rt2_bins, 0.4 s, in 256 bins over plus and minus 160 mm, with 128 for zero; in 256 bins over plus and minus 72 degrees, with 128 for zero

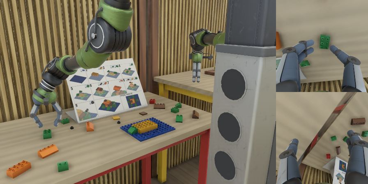R 589 -334 165, 0 0 -100, -80 60 0, 126, tips 0 -75 146, 12 74 147, -12 74 147. L 509 473 62, -1 0 -100, 6 100 0, 42, tips 0 30 146, 12 -29 147, -12 -29 147. Base. Camera -451 475 438, 88 -38 -27, -40 -92 -1

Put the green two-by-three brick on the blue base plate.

0 128 128 128 128 128 128 0 128 128 128 128 128 128 128 128 128 129 134 102 128 127 128 170 128 128 128 128 128 128 128 128 128 128 128 128
